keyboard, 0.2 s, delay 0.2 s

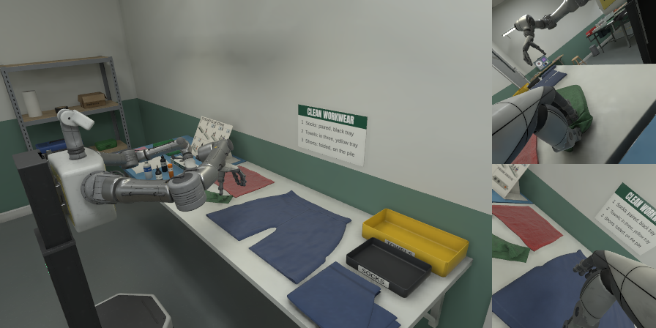R -114 660 1329, 0 100 1, 72 -1 69, 104, tips 9 -10 133, 25 111 135, 6 113 135, -12 113 132. L -382 836 1773, 7 98 -17, -38 19 91, 5, tips 18 -43 132, 24 -64 135, 7 -65 134, -11 -63 132. Base. Camera 851, -2 38 92, 100 6 0

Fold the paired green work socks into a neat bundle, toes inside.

L> d1 r4 s1 x5
